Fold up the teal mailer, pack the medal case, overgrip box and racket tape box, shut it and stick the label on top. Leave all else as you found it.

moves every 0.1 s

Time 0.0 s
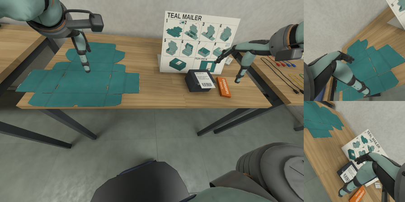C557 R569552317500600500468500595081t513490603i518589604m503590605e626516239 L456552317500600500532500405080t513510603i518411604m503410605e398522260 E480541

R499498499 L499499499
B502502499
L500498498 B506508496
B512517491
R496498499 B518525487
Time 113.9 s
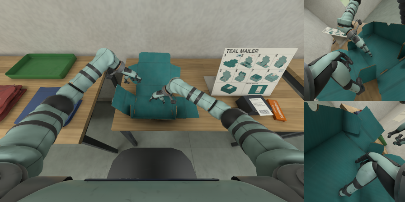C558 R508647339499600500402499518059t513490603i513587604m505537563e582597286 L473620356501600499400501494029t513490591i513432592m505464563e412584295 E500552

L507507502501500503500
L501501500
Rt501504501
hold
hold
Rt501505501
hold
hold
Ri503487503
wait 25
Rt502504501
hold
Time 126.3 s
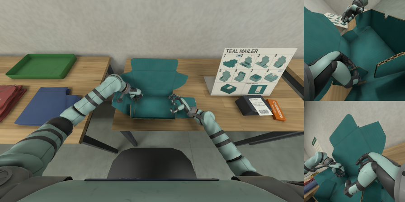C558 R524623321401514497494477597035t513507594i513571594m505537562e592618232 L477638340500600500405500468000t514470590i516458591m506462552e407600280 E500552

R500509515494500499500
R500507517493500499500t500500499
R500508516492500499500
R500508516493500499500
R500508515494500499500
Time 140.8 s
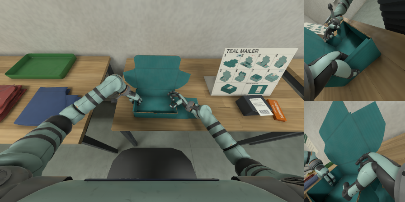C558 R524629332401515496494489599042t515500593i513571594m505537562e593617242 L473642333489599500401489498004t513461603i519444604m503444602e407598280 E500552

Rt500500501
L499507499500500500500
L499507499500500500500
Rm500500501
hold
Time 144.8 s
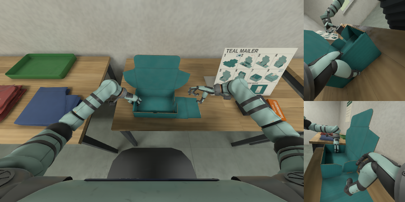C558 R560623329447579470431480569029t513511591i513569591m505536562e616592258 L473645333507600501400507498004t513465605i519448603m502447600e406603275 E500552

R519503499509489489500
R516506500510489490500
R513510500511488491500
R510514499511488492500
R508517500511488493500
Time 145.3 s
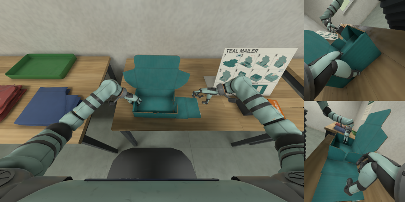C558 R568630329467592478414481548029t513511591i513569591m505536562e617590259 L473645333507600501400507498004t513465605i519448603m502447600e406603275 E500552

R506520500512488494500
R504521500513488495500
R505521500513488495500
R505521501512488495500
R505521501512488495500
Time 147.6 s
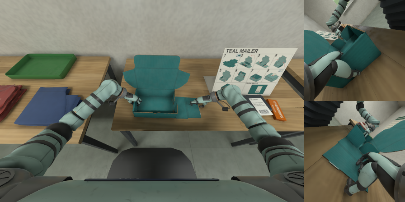C558 R572649332483598503402483512029t513511591i513569591m505536562e609599260 L473645333507600501400507498004t513465605i519448603m502447600e406603275 E500552

R494503500
R492502500500500502500
R494500500500500508500t500499500
R497498499501500515500
R498495499502500519500
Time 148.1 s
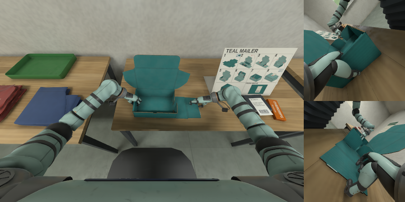C558 R570648331469595504406469512031t512509591i513569591m505536562e608600259 L473645333507600501400507498004t513465605i519448603m502447600e406603275 E500552

R499493500502500519500t501501500
R499491500502500516500
R498488500502500513500
R497486500501500510500t501503499
R495486499500500506500t501504499
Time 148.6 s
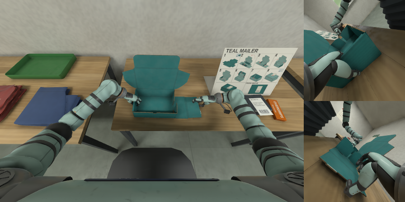C558 R570642331448585507416447511032t513508591i513569591m505536562e606602259 L472645333507600501400507498004t513465605i519449603m502448600e406603275 E500552

R493485500500500503500
R491483500t501504499
R490484500t500501499
R489487500t500499500
R493492500
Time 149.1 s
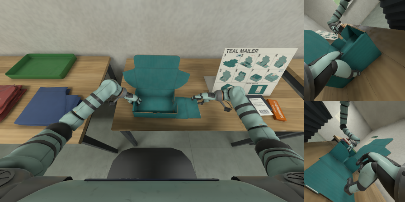C558 R566635331446584507417446511029t514511590i513569591m505536562e608601258 L473645333507600501400507498004t513465605i519449603m502448600e406603275 E500552

R497497500t499499500
hold
hold
R508506500500500493500
R517513499499500486500
R520515499498500483500
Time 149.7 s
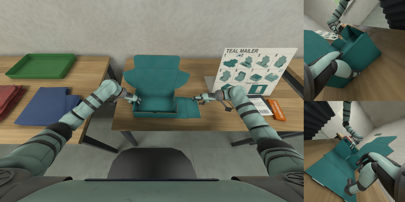C558 R570638331455589506412454511029t513511590i513569591m505536562e609600257 L473645333507600501400507498004t513465605i519449603m502448600e406603275 E500552

R517516499497500482500
R504517500497500482500
R491518500498500483500
R490514500499500489500
R495509500
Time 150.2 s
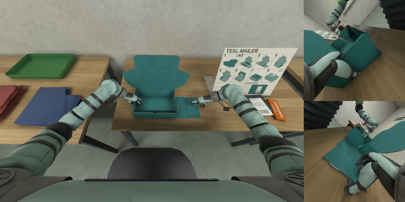C558 R572648331482598502402482513029t513511590i513569591m505536562e610599259 L473645333507600501400507498004t513465605i519449603m502448600e406603275 E500552

R497505500
R497502500
R494502500t500499500
R491502500500500502500
R493500500501500509500
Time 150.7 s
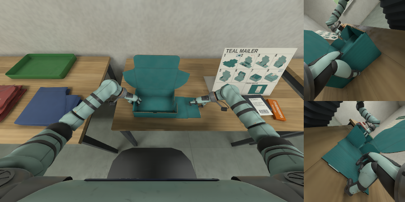C558 R570649331483598502402483513030t512510591i513569591m505536562e609599260 L473645333507600501400507498004t513465605i519449603m502448600e406603275 E500552

R496498500502500516500
R498495499502500519500t501501500
R498493499502500519500
R498491500502500516500
R497488500502500513500
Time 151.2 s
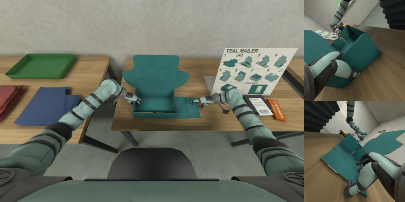C558 R570646331455589506412455511032t513508591i513569591m505536562e606602258 L472645333506600501400506498004t513466605i519449603m502448600e406603275 E500552

R497486500501500510500t501504499 Lt501496497
R495486500500499507500 Lt501495495
R493485500 L498507499t501495495
R492483500t500503499 Lt502487493m501507497
R490483499 Lt503480492m501507497
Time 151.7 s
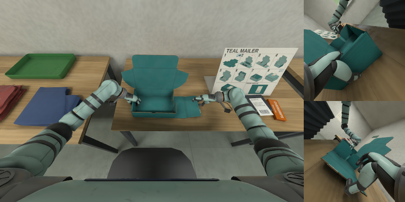C558 R568638331447584506416446510030t513510591i513569591m505536562e607601258 L472646333506600501400506498005t512471603i518454601m503453598e406603274 E500552

R487486499
R490492500
R494497500
hold
Rt500501500
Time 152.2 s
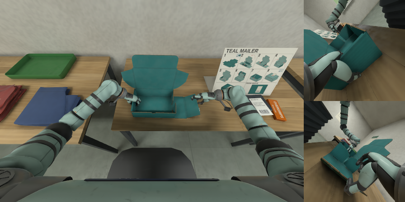C558 R566634331447584506416446510029t513511590i513569591m505536562e608601257 L472646333505600501400505498005t512471603i518454601m503453598e406603275 E500552

R497500500
R501500501500500498500
R505501501500500495500t499500500
R509510501499500491500
R511519500498500488500t500499500
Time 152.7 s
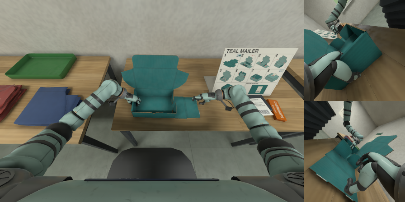C558 R569638331456590505411455511028t512511590i513569591m505536562e609600258 L473646333505600501400505498005t512470603i518453601m503453598e407603275 E500552

R507523499499500487500t500499500
R502523500499500488500
R498516500t500499500
R495507499500501501500
R487501499501501505500
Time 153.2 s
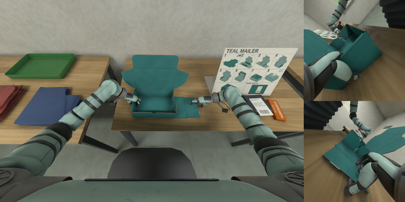C558 R569647331465594504407465512030t513510591i513569591m505536562e607601259 L473646333505600501400505498005t512470603i518453601m503453598e406603274 E500552

R479496500501500508500
R479489500501500510500
R481483501502500511500 Lt504479492m501507497
R482479500502500512500t501506499 Li500503499m501506497
R481477500501500512500t501508499 Lm501506496
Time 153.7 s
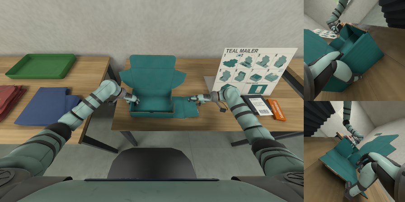C558 R563639332450586507414450511035t512505591i513569591m505536562e606603258 L471646333504600501400504497006t512476605i518457600m503458597e405603275 E500552

R476471500501499511500t501509499 Li500502499m501506496
R469466500501499510500t501510498 Lm501507496
R464467501500500509500 Lt503475491m501507495
R466465501500500508500
R463469500501500506500
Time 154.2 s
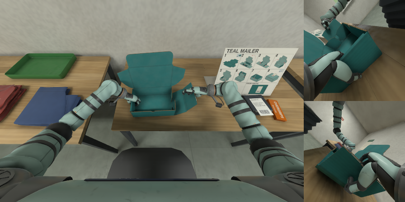C558 R547620332439579508422439510026t513514590i513569591m505537562e605603258 L472646333505600501400505498004t512474604i518457600m503457597e406603274 E500552

R459476500501500504500t500501500
R456484500t500500501
R457491500t500499500
R458498501t500499500 Lt502478492
R466502501
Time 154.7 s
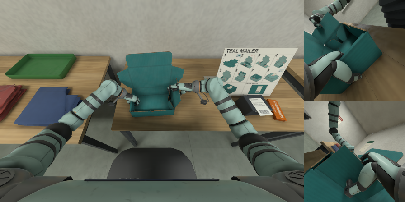C558 R525615333439578508422438509035t512506591i513569591m505540565e598606264 L471646333504600501400504497005t512476605i518458599m503459596e406603275 E500552

R495501499m500498499 Lt503476492i500502499
R527499498500500504500 Lm501507495
R546501498500501506500t501507499m500497498
R554503497500502505500m500497498 Lt503477492i500503499m502510494
R556507495500505503500m501497498 Li499503498
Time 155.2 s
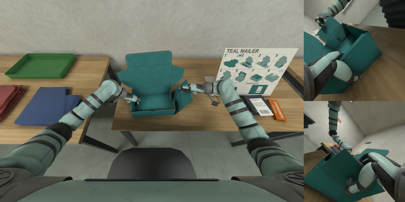C558 R544616332435575509425434511028t513512590i513569591m505536562e604605259 L473646332505600501400505498004t512475605i519458599m503458596e407603274 E500552

R556509494500507503500 Lt502478492
R555506493501509503500t500499500m500501500
R554504492501511503500t500498500
R551509491501513503500t500497500
R545514491501514503500
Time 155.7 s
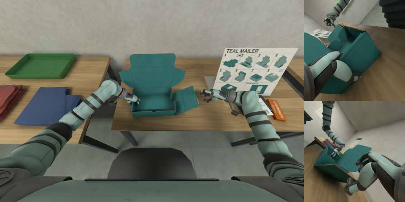C558 R572620329434571524433430524029t513511591i513569591m505537562e611604245 L472646333505600501400505498005t511475605i518458599m503458597e406603275 E500552

R528509493500509501500
R510503497500504500500
hold
hold
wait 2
R500498499
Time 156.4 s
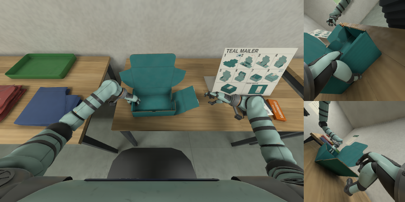C558 R577622328435571528435429528030t513510591i513569591m505537562e611604240 L472646333505600501400505498005t511475605i518458599m503458597e406603275 E500552

hold
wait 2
Rt505507503i505494504m500497504
Rm500501508
Ri504493504m499504509
Rt500502502i501493503m499505510
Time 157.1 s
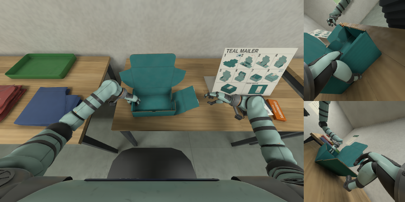C558 R577622328435571528435429528021t518516593i518563595m505537569e611604240 L472646333505600501400505498005t511475605i518458599m503458597e406603275 E500552

Rt498500502i500495503m499506509
Ri500498503m500507509
Rt498499502i500501503m500508509
Rt499499503i500503503m500509509
Rt499498503i500504503m500510508
